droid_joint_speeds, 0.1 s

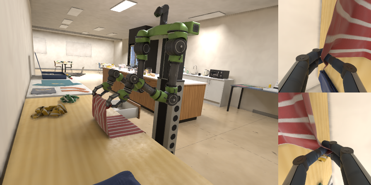R joints -13 -6 127 -5 -100 11, 549 -149 1014, 88 1 -48, 48 1 88, 0, tips 0 -2 143, 12 2 147, -12 3 147. L joints -11 -6 127 -4 -100 10, 548 162 1014, 88 1 -48, -48 0 -88, 0, tips 0 3 144, 12 -2 147, -12 -4 147. Torso joints 675. Base. Camera 896 1048 1309, -53 -82 -21, -85 53 7

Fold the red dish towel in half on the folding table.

[-0.12, -0.36, 0.20, -0.02, -0.03, 0.11, 1.00, 0.000, 0.000, 0.000, 0.000, 0.000, 0.000, 0.000, 0.000, 0.000, -0.06, -0.36, 0.24, 0.01, -0.06, 0.06, 1.00, 0.000, 0.000, 0.000, 0.000, 0.000, 0.000, 0.000, 0.000, 0.000, 0.000, 0.000, 0.000, 0.00]
